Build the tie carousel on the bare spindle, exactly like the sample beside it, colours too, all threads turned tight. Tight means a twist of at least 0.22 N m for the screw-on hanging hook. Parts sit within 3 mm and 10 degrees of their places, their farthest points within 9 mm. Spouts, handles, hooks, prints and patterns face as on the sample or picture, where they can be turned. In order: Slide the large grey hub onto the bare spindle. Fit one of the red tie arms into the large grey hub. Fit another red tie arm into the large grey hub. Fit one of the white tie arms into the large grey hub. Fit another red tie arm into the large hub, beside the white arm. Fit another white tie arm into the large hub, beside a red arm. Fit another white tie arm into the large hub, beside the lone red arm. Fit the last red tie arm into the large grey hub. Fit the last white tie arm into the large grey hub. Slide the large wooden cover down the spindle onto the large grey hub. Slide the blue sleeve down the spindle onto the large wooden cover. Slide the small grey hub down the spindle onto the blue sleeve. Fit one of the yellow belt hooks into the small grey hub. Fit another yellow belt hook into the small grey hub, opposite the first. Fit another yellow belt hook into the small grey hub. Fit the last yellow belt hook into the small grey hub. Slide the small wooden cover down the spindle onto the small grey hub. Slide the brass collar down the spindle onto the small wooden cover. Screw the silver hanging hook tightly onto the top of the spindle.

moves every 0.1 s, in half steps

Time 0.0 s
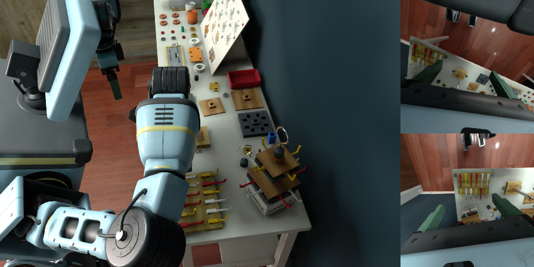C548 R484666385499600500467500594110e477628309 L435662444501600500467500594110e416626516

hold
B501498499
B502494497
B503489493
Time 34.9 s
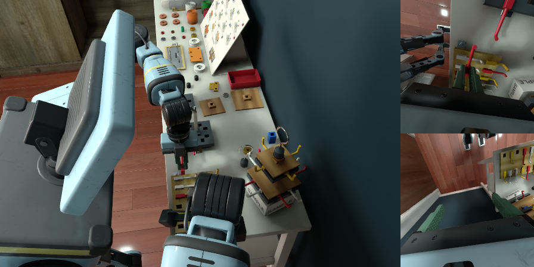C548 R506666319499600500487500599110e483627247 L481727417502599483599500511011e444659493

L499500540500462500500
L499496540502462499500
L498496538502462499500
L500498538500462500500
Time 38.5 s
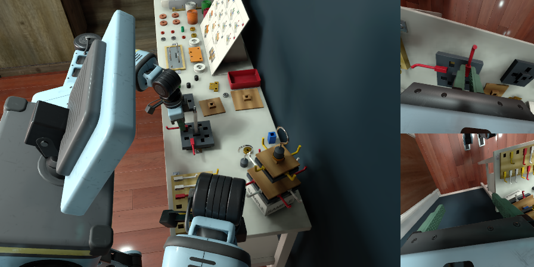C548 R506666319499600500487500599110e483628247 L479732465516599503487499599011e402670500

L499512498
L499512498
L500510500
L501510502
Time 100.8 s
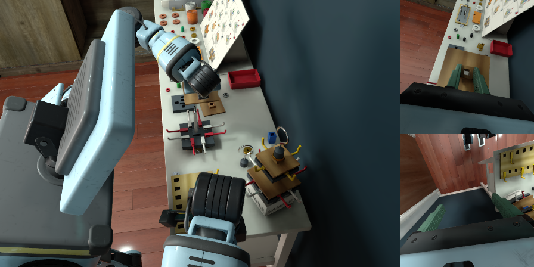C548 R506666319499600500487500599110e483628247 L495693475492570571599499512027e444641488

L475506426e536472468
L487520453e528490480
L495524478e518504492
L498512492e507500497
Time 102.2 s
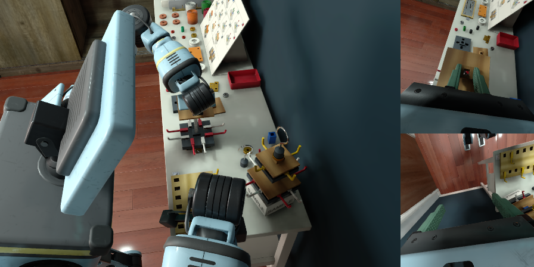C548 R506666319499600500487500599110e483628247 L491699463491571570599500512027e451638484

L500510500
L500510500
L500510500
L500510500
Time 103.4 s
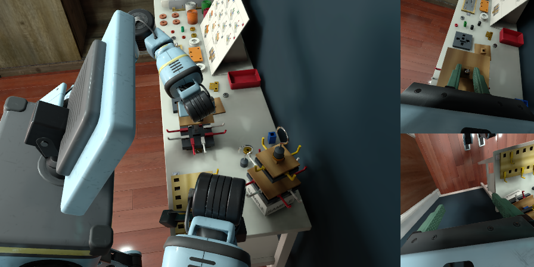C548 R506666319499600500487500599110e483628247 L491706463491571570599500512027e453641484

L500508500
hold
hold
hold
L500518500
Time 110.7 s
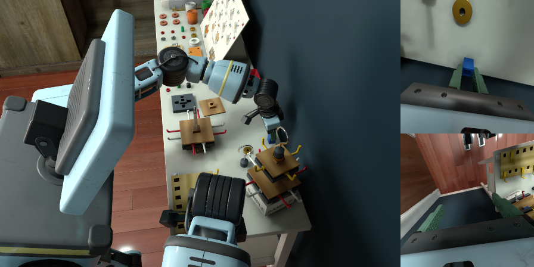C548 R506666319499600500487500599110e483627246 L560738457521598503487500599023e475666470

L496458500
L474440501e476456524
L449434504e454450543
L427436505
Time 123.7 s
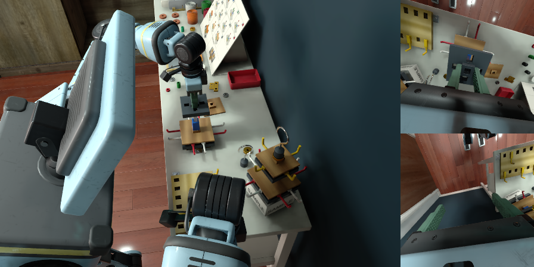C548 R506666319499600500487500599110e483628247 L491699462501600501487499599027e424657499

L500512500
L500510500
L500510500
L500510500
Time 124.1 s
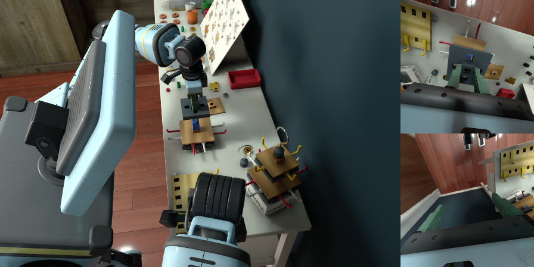C548 R506666319499600500487500599110e483628247 L491701462501600501487499599027e424658499

L500510500
L500510500
L500512500
L500512500
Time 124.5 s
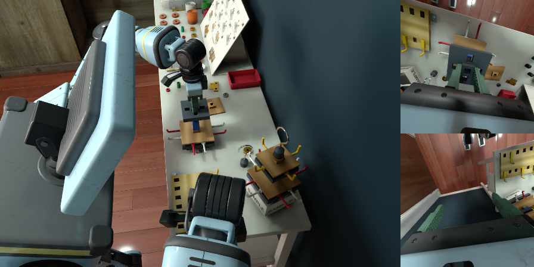C548 R506666319499600500487500599110e483628247 L491704462501600501487499599027e424658499

L500510500
L500510500
L500508500e496496500
hold
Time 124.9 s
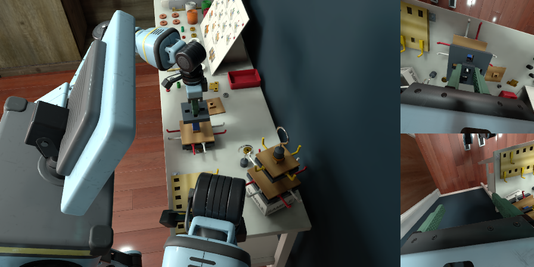C548 R506666319499600500487500599110e483628247 L491706462501600501487499599027e423659499

hold
hold
L500516500
L500532500
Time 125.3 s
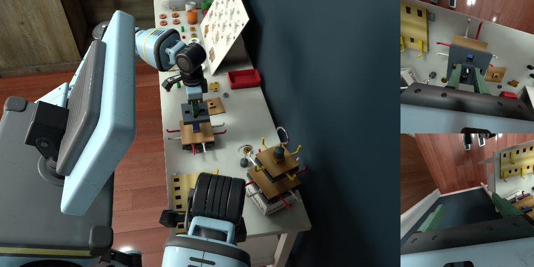C548 R506666319499600500487500599110e483628247 L491708462501600501487499599027e423659499

L500536500
L500530500
L500520500
L500512500
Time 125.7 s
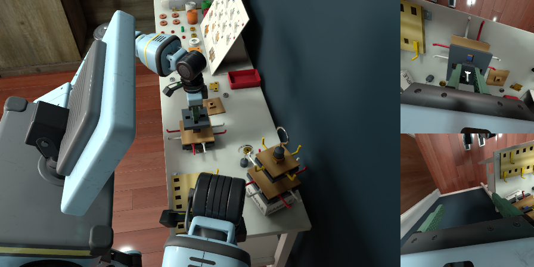C548 R506666319499600500487500599110e483628247 L491714462501600501487499599027e423660499

L500506500
hold
hold
L500500500500500500517
hold
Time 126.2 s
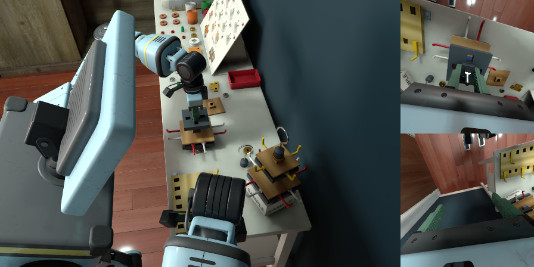C548 R506666319499600500487500599110e483628247 L491715462501600501487499599027e423661499

hold
hold
L500490500
L500470500
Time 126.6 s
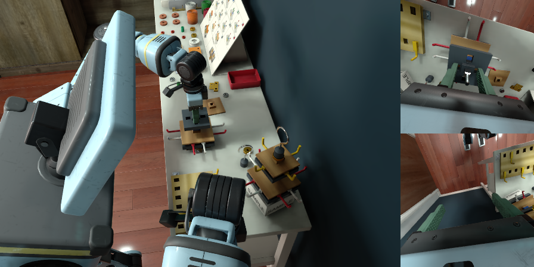C548 R506666319499600500487500599110e483628247 L491714462501600501487499599044e423660499

L501442497
L501416497
L504422474e520464491
L509454434
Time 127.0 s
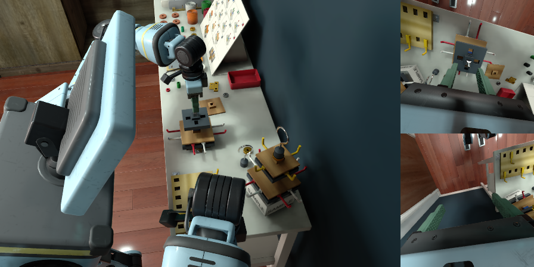C548 R506666319499600500487500599110e483628247 L492699460501600501487499599044e425656498

L517490407501500502479
L518522399
L517544402
L517554407e572488469
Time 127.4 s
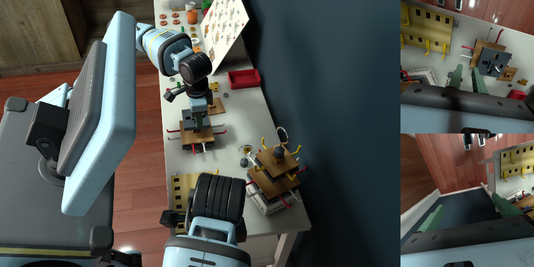C548 R506666319499600500487500599110e483628247 L495702439501600502487498599023e440650493

L515558407e574490464
L516560409e578498458
L514564410e578504454
L517562411e580506444
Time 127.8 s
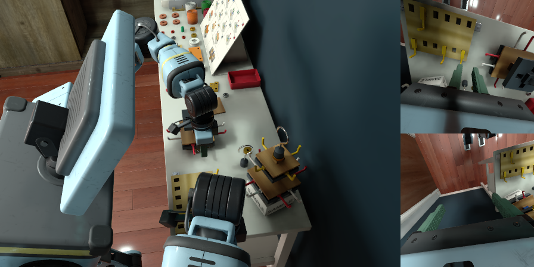C548 R506666319499600500487500599110e483628247 L498715419501600501488499599023e457649483

L516562414e575512444
L514562419497502499500e568518442
L509558439
L507548466
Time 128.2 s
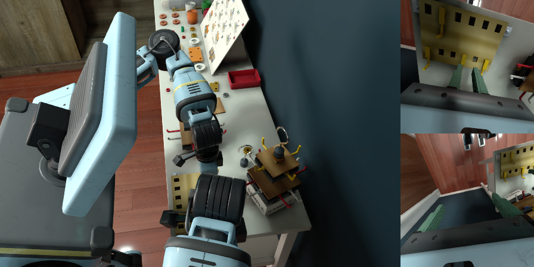C548 R506667319499600500487500599110e483628247 L501728402501600501489500599023e472652471

L503532488
L499516498
hold
L500500500
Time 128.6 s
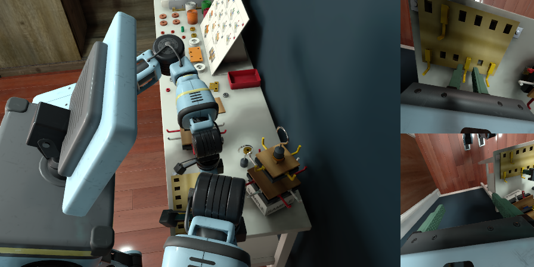C548 R506666319499600500487500599110e483628247 L501732400501600500489500599023e474655469

hold
hold
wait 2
L500516500
L501534502501498502500
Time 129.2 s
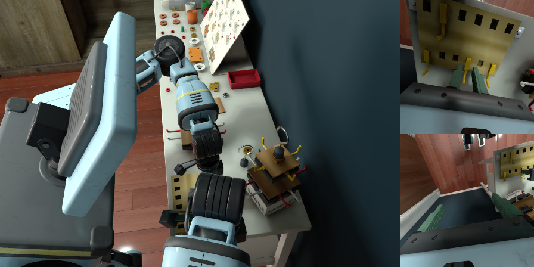C548 R506666319499600500487500599110e483628247 L501735400501600500489500599023e474655469

L500542500
L500536500
L498522501
L500508500
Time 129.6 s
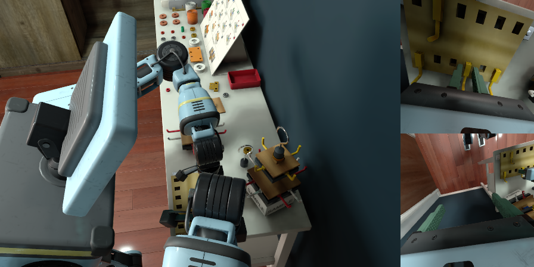C548 R506666319499600500487500599110e483628247 L501741400500600500488500599023e476660469

hold
hold
L500500500500500500477
hold
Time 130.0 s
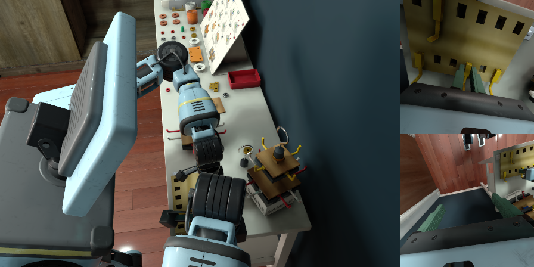C548 R506666319499600500487500599110e483628247 L501741400500600500488500599011e476660469

hold
hold
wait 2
L500478500
L499456503500502500500
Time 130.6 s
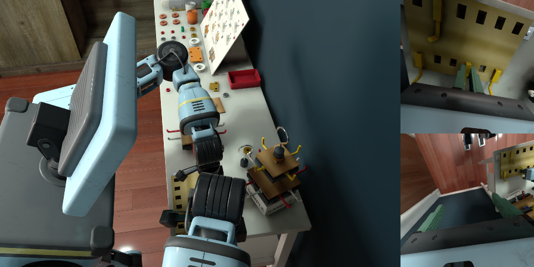C548 R506666319499600500487500599110e483628247 L501740400500600500488500599011e475659469

L498442514500510500500e482466513
L496440526500522500500e471464524
L494452536500532500500e466472531
L490470542501536502500
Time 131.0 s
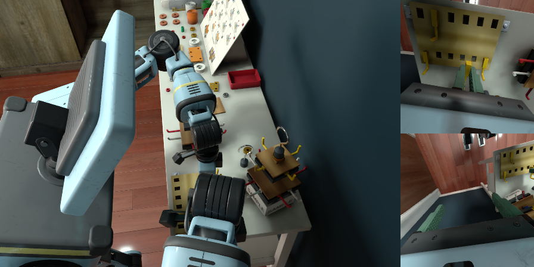C548 R506666319499600500487500599110e483628247 L501728405501600500503500600011e470652474

L492476545501538502500
L494476545500538500500
L492478545500538500500
L492476545500538500500
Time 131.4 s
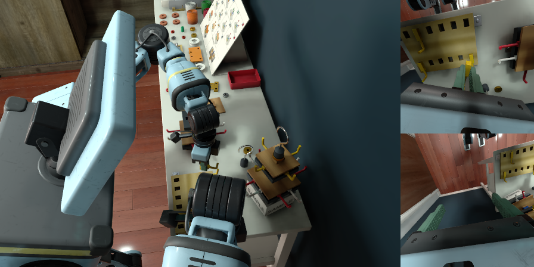C548 R506666319499600500487500599110e483628247 L499723415500600500531500595011e461652481

L494476545500538500500
L492478545500540500500
L491478544500540500500
L492476545502538499500e460496523
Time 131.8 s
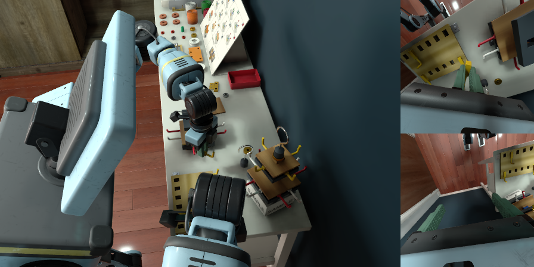C548 R506666319499600500487500599110e483628247 L497717425500600500557500582011e452653488

L492476545502538499500e459492521
L492478545500538500500
L492478545500538500500
L492476545500540500500
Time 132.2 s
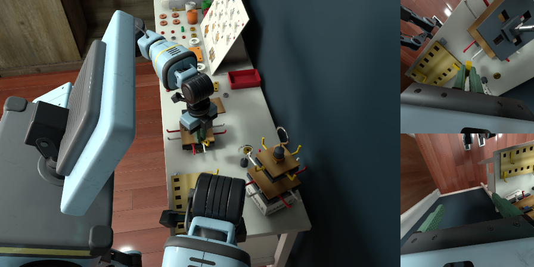C548 R506666319499600500487500599110e483628247 L496712435501600500578499563011e443653492

L492476545500540500500
L492478545501538502500
L492478545503538501500
L493478543502538499500
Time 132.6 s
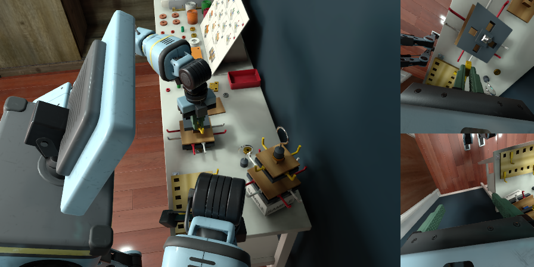C548 R506666319499600500487500599110e483628247 L494707445500600501593499537011e435654496

L492482541500538500500
L493490538500534500500
L496510526500522500500
L500528513500510500500
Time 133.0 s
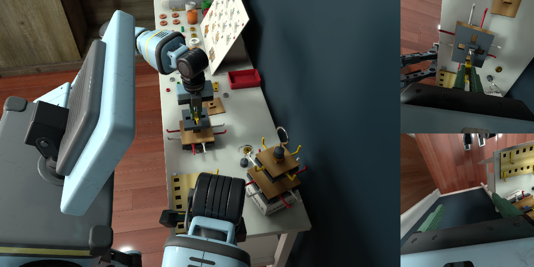C548 R506666319499600500487500599110e483628247 L493706453500600501599499514011e430657498

L500524504
hold
hold
hold
hold
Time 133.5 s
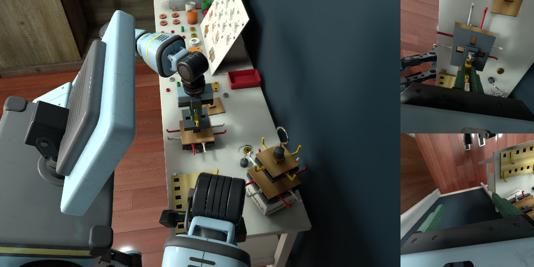C548 R506666319499600500487500599110e483628247 L493709453500600501599499513011e429658498

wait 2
L500502500
L500508500
L500510500
L500510500
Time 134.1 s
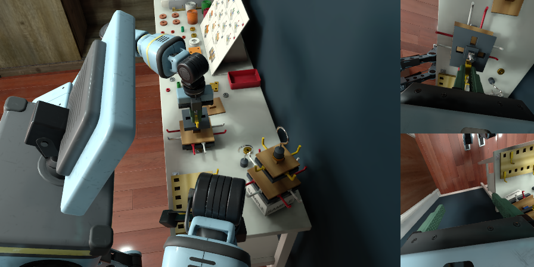C548 R506666319499600500487500599110e483628247 L493710453500600501599499513011e429658498

L500512500
L500512500
L500510500e499494498
L500510500
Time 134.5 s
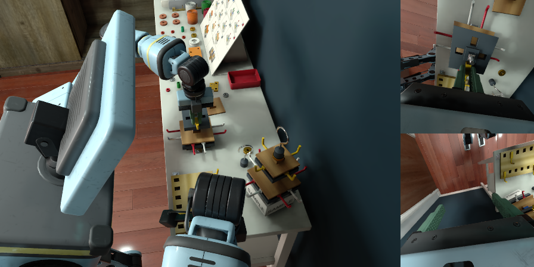C548 R506666319499600500487500599110e483628247 L493713453500600501599499513011e429658498

L500510500
L500512500
L500508500
L500504500
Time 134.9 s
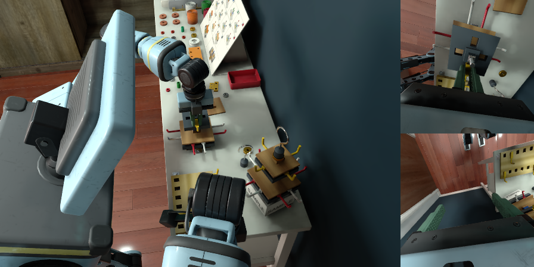C548 R506666319499600500487500599110e483628247 L493715453500600501599499513011e429659498

hold
hold
L500500500500500500512
hold
hold
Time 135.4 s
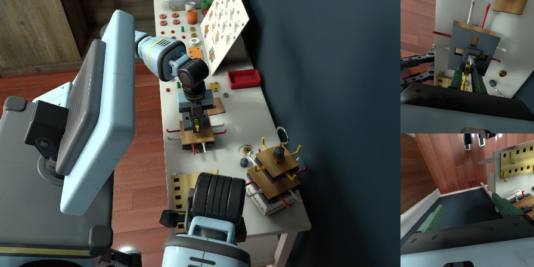C548 R506666319499600500487500599110e483628247 L493715453500600501599499513020e429659498

hold
L500488500
L500468500
L498452490500506500500
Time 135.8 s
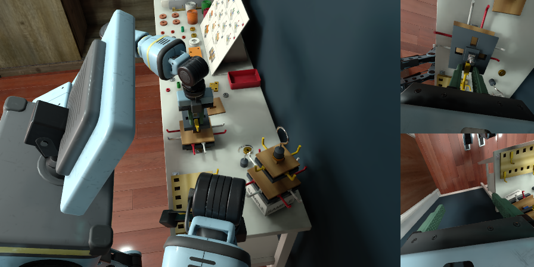C548 R506666319499600500487500599110e483628247 L493712453500600501599499513023e429658498

L495444469500518500500
L493452451500530500500
L490468441500536500500
L490484439500538500500
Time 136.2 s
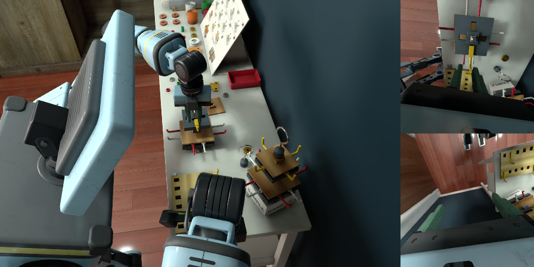C548 R506666319499600500487500599110e483628247 L491702444501600501600499494023e434654496

L491494438500538500500e535476484
L491504436500538500500
L489512437500538500500
L490520439498538501500
